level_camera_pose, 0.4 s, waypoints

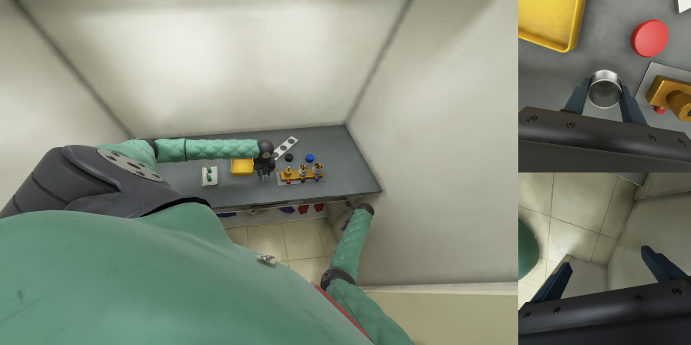R 571 1101 352, 0 100 0, 78 0 62, 110. L 25 809 542, 0 100 1, 99 0 12, 46. Base. Head 34 55. Camera 1678, 0 83 56, 100 0 0
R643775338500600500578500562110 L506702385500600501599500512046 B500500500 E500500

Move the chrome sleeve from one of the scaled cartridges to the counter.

L506705385500600501599500512036
